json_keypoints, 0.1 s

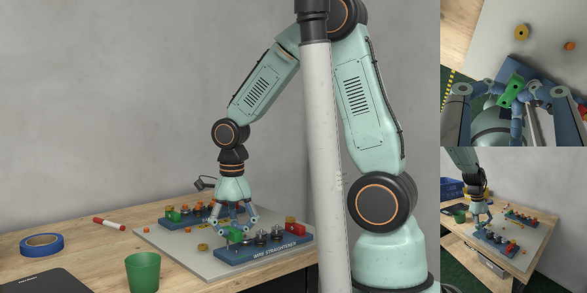R 296 135 77, 0 -1 -100, -1 -100 1, 17, tips 0 -22 133, 8 11 128, -8 11 128. Base. Camera -599 803 509, 80 -57 -19, -58 -81 -2
{"arm": {"points": [296.5, 136.0, 197.1, 296.3, 153.5, 76.9, 296.1, 116.5, 77.2], "thumb": [0.0, -22.4, 133.1], "index": [7.8, 11.1, 127.9], "middle": [-7.9, 11.0, 128.1]}, "base": [0.0, 0.0, 0.000]}

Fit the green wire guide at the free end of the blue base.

{"arm": {"points": [296.3, 135.9, 192.1, 296.2, 146.0, 72.0, 296.1, 123.9, 72.2], "thumb": [0.0, -8.1, 124.5], "index": [3.5, 2.2, 122.4], "middle": [-3.5, 2.2, 122.5]}, "base": [-0.1, -0.2, 0.000]}
